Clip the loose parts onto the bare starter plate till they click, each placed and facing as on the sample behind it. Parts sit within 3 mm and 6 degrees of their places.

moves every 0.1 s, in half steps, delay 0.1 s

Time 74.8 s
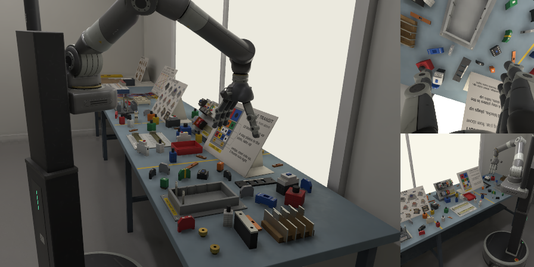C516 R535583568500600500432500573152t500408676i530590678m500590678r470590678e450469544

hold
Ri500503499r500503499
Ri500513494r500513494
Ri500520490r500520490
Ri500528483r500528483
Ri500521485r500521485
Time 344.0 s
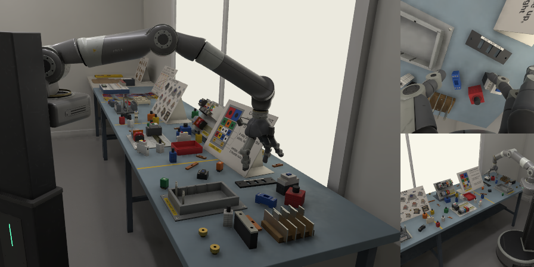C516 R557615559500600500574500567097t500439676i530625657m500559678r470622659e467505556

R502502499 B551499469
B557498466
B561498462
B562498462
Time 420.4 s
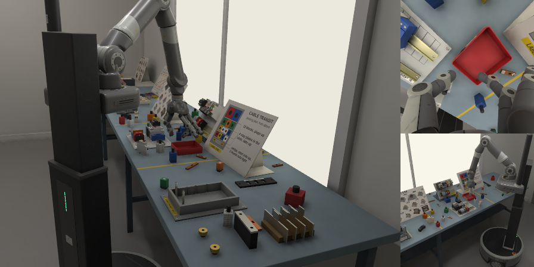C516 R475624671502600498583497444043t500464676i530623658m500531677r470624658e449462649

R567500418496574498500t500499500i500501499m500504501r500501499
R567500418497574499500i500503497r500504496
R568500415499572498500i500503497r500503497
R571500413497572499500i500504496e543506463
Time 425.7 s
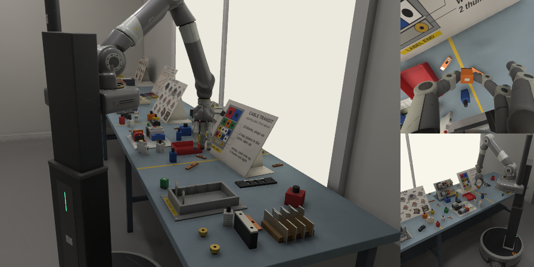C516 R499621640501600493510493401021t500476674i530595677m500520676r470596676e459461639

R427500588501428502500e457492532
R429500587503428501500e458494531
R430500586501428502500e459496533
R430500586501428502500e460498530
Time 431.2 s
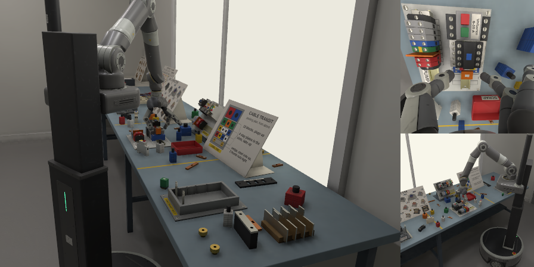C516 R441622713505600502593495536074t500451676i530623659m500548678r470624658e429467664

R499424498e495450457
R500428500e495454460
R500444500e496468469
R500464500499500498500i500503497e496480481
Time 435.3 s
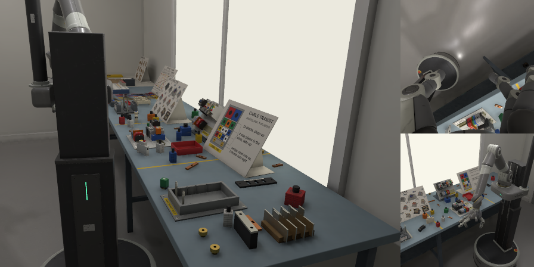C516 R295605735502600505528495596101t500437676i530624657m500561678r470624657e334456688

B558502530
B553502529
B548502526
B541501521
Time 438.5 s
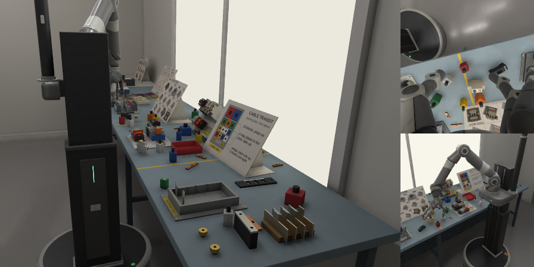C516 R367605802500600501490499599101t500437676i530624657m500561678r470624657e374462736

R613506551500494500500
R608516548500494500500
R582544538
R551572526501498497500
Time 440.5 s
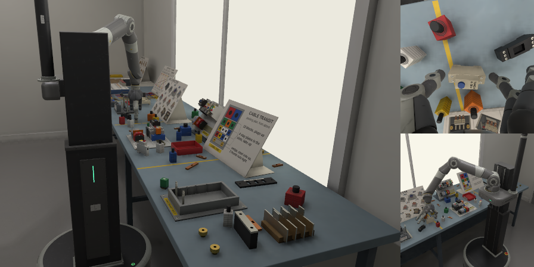C516 R391635814500600500481500598101t500437676i530625657m500561678r470624657e389491750

hold
hold
hold
Rt500504500m500495500
Rt500512500m500488500
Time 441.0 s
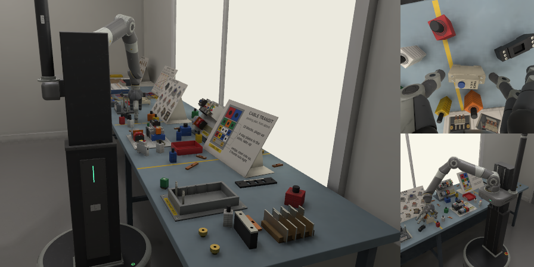C516 R391635814500600500481500598100t500437676i530625657m500560678r470624657e389491750

Rm500488500
Rt500509500m500489500
Rt500505500m500495500
Rt500498500m500499500
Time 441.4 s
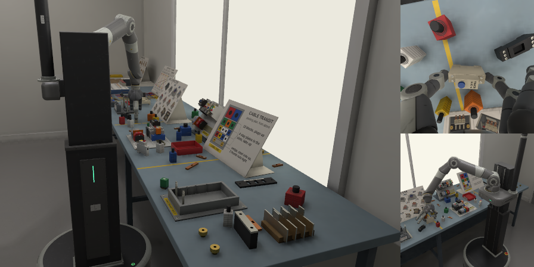C516 R390635814500600500481500598078t500447676i530625657m500549678r470624657e389491750

Rt500513499i500497503m500478497r500497503
Rt500528495i500493506m500457488r500493506
Rt500540490i500493506m500443478r500493506
Rt500536492i500492506m500449482r500492506
Rt500533493i500492506m500453485r500492506
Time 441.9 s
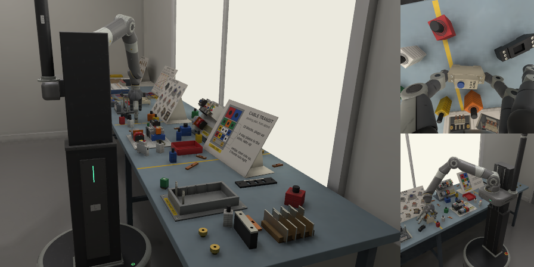C516 R390635814500600500481500598073t500449676i530618662m500545678r470618662e389491750

Rt500529495i500492506m500458488r500492506
Rt500526495i500492505m500462490r500492505
R500496500t500523496i500492505m500466492r500492505
R500478500t500522497i500492505m500468493r500492505
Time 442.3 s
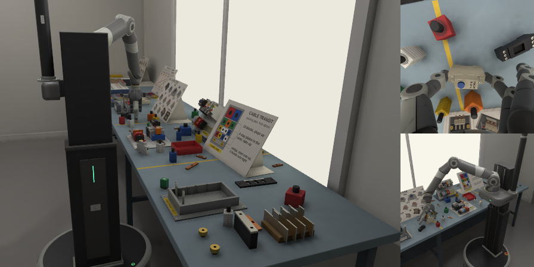C516 R390635814500600500481500598073t500449676i530608669m500546678r470608670e389491750

R502454499t500521497i500492505m500469493r500492505
R501424494i500493504r500494503
R505400489500502500500i500496502r500497501
R514390474498510501500
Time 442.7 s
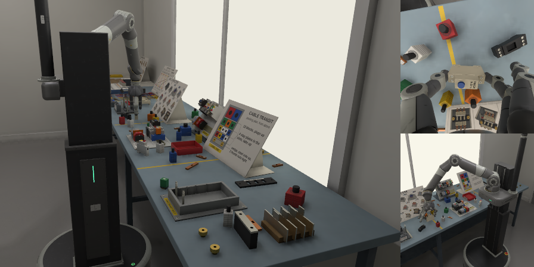C516 R391622814500600501481499598073t500449676i530600675m500546678r470599675e388479744

R523394453498520501500i500498501r500497501
R538414428498528501500
R546436408498532501500r500496502
R552462395497536499500
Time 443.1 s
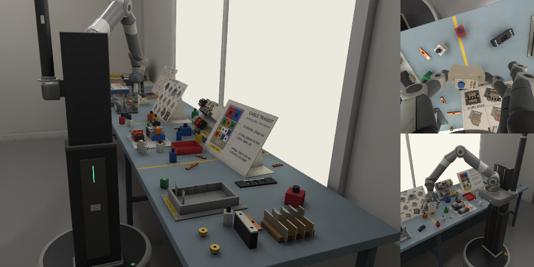C516 R397601801500600501498499600073t500449676i530598676m500546678r470597675e388460729

R555484390497538499500
R556496387498540501500
R556498387498544501500
R556498387497544499500
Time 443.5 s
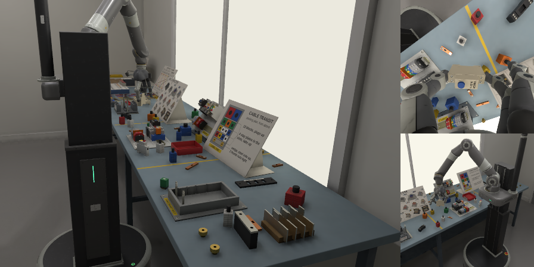C516 R409598777500600501528499596073t500449676i530597676m500546678r470595677e390450716

R554500388497544499500e516474448
R554500388498544501500t500523497i500499500m500466492e518478449
R557500388498544501500t500528495m500460489e513480452
R557500388499544498500t500533493m500453485e512484453
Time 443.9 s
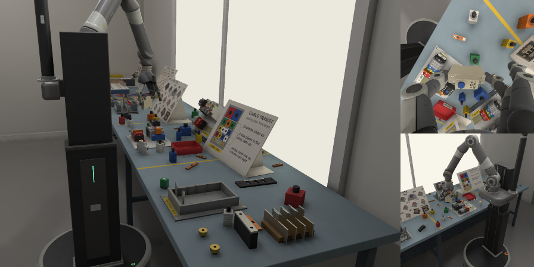C516 R421598752500600501559500581073t500449676i530596676m500546678r470595677e393445705

R553500389499542498500t500539490i500499500m500444479
R554498388498540501500t500541489m500442477
R554500388498536501500i500499500m500442476
R555502390499532498500
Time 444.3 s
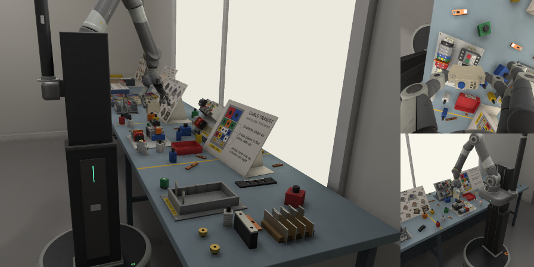C516 R434598727500600500582500558072t500450676i530595676m500546678r470595677e397443694

R552510395499530498500
R539540422498524501500
R525568451498516501500
R512566482
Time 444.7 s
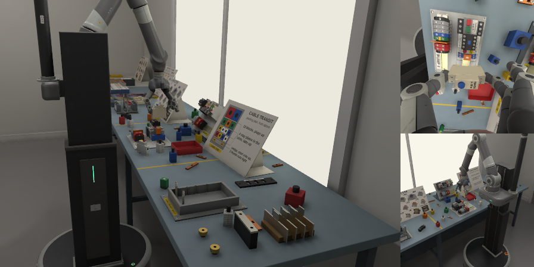C516 R443604707499600500592501540072t500450676i530595676m500546678r470595677e408447689

R501546502
R496522505
hold
hold
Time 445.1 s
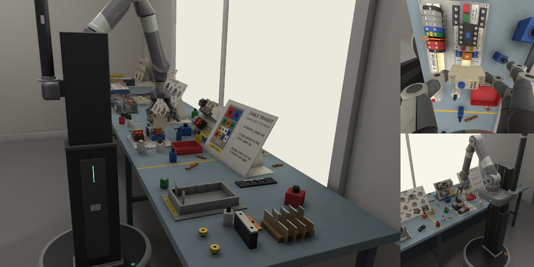C516 R444613706500600500592500538072t500450676i530595676m500546678r470595677e412451692

hold
hold
Ri500495501r500498500
Ri500489503r500492502
Ri500489503r500491502
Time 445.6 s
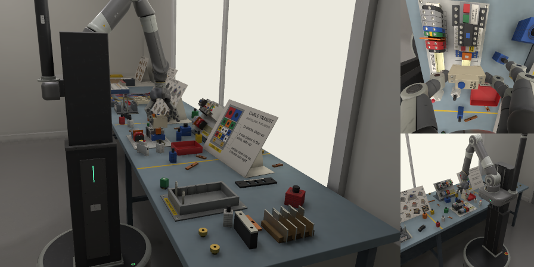C516 R444613706500600500592500538072t500450676i530589677m500546678r470591677e412451692

Ri500489503r500490502
Ri500490502r500491502
Ri500491501r500491501
Ri500493500r500491501
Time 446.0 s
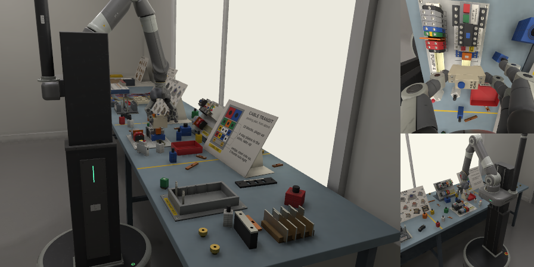C516 R444613706500600500592500539072t500450676i530576680m500545678r470579680e412451692

hold
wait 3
Ri500495499r500495499
Ri500493499r500493500
Ri500492499r500493499
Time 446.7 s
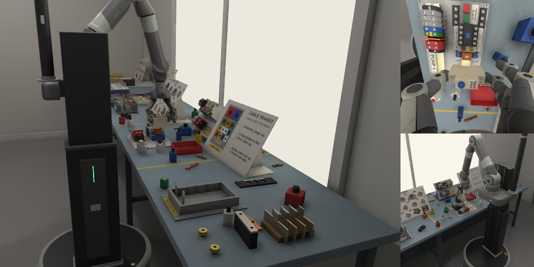C516 R444613706500600500592500539072t500450676i530569680m500546678r470570680e412451692

Ri500492499r500492499
Ri500493499r500493499
Rr500494499
hold
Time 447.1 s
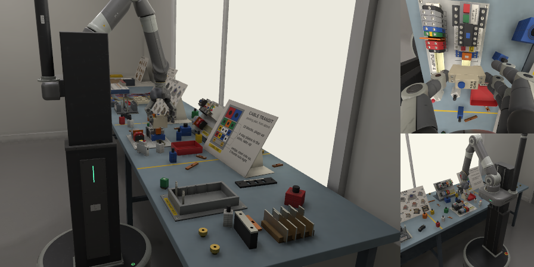C516 R444613706500600500592500539072t500450676i530560678m500546678r470561679e412451692

hold
hold
R498518501
R497538502500502500500
R497556502
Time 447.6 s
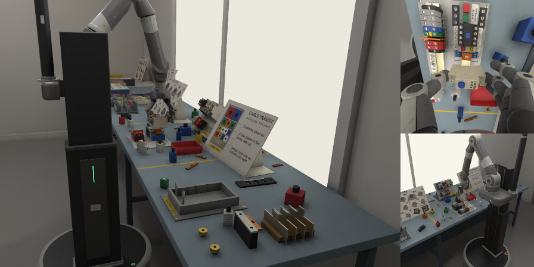C516 R444616706500600500592500538072t500450676i530559678m500546678r470559678e415454694

R497564502501500497500
R496554501
R497536502
R498518501
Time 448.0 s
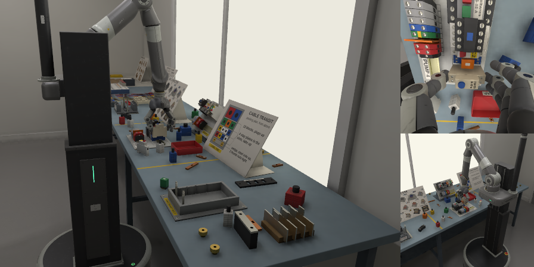C516 R443628707500600500593500538072t500450676i530559678m500546678r470559678e423463698

hold
hold
hold
hold
R498508501501500502500
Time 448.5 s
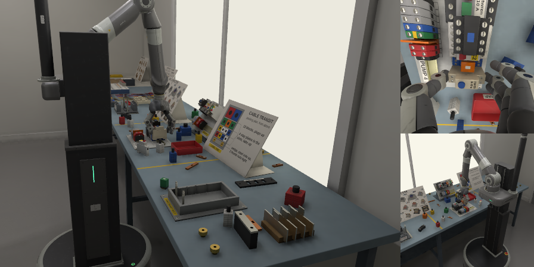C516 R443630707501600500593499538072t500450676i530559678m500546678r470559678e424464698

R497514502
R498514501
R500510500
R500512500
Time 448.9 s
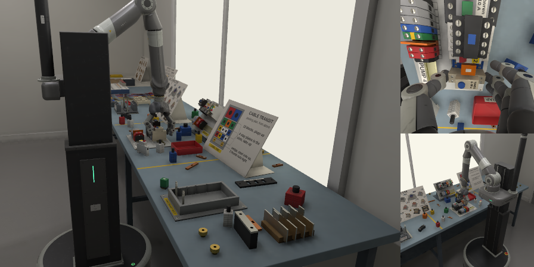C516 R443632707500600501593500538072t500450676i530559678m500546678r470559678e426466698

R500516500
R500522500
R500528500
R500528500
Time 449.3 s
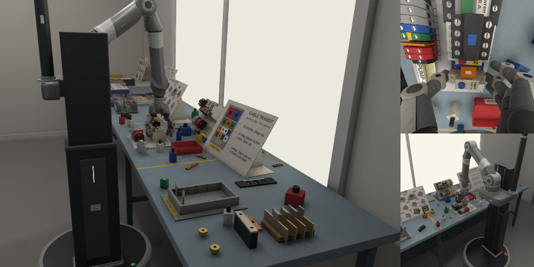C516 R443634707500600501593500538072t500451675i530559678m500546677r470559678e427467699

R500532500
R500532500
hold
hold
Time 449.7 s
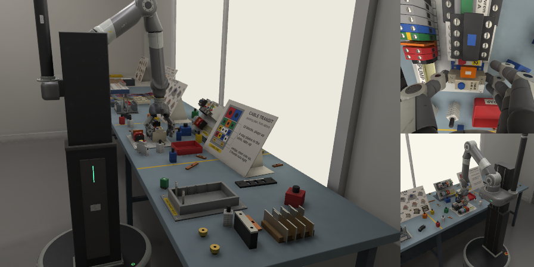C516 R443634707500600500593500538072t500450674i530559678m500546676r470559678e427468699

R500518500
R500506500
R500500500
R499494498
hold
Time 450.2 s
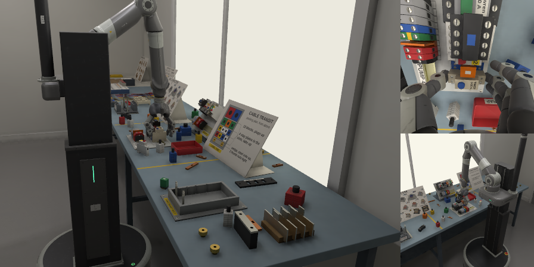C516 R443633707500600500593500538072t500450675i530559678m500546677r470559678e426467699

hold
hold
R500498500
R500500500
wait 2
Rt500486500m500500501
Rt500479500m500522500
